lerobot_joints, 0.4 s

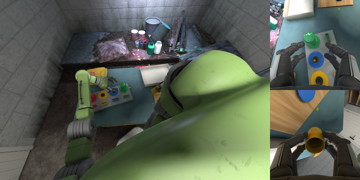R joints 72 -15 83 16 99 -157 -100, 282 -446 120, 27 63 -73, -30 77 56, 36, tips 19 -26 146, 18 26 146, -18 26 146, -18 -26 146. L joints -22 11 53 34 74 -112 30, 511 -147 164, -16 -60 -79, -86 47 -19, 56, tips 19 36 147, 18 -36 147, -18 -36 146, -18 36 146. Torso joints 795. Base. Head -37 60. Camera 86 -42 804, 39 -30 -87, -60 -80 0
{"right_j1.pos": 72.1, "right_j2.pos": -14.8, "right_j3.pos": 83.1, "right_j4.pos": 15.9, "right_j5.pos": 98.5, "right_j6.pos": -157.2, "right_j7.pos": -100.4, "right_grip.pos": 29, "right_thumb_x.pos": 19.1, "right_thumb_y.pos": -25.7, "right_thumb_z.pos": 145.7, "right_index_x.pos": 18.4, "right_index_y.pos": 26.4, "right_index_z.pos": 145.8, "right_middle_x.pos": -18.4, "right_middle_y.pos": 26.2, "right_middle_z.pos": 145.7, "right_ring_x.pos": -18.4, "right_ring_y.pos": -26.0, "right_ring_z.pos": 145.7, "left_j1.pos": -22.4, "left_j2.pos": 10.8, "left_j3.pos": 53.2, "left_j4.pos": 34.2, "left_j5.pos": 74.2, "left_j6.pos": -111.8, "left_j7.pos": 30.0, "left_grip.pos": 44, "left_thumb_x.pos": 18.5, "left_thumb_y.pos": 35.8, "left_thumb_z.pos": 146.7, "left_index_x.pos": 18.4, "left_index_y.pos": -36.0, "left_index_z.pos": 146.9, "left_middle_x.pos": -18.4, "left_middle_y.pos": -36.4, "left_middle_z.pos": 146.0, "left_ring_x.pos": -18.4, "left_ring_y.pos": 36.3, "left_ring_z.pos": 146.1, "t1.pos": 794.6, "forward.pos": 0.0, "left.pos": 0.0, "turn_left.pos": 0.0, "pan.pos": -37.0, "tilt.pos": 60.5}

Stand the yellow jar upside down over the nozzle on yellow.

{"right_j1.pos": 62.9, "right_j2.pos": -20.0, "right_j3.pos": 86.0, "right_j4.pos": 12.4, "right_j5.pos": 110.9, "right_j6.pos": -156.0, "right_j7.pos": -96.6, "right_grip.pos": 17, "right_thumb_x.pos": 18.3, "right_thumb_y.pos": -4.5, "right_thumb_z.pos": 138.3, "right_index_x.pos": 18.4, "right_index_y.pos": -5.0, "right_index_z.pos": 133.3, "right_middle_x.pos": -18.4, "right_middle_y.pos": -4.1, "right_middle_z.pos": 134.2, "right_ring_x.pos": -18.4, "right_ring_y.pos": 4.4, "right_ring_z.pos": 133.3, "left_j1.pos": -14.8, "left_j2.pos": 5.8, "left_j3.pos": 54.1, "left_j4.pos": 35.2, "left_j5.pos": 88.6, "left_j6.pos": -113.2, "left_j7.pos": 23.5, "left_grip.pos": 44, "left_thumb_x.pos": 18.5, "left_thumb_y.pos": 35.8, "left_thumb_z.pos": 146.7, "left_index_x.pos": 18.4, "left_index_y.pos": -35.9, "left_index_z.pos": 147.0, "left_middle_x.pos": -18.4, "left_middle_y.pos": -36.8, "left_middle_z.pos": 146.1, "left_ring_x.pos": -18.4, "left_ring_y.pos": 37.0, "left_ring_z.pos": 146.1, "t1.pos": 792.2, "forward.pos": -0.1, "left.pos": -0.1, "turn_left.pos": 0.0, "pan.pos": -37.0, "tilt.pos": 60.5}
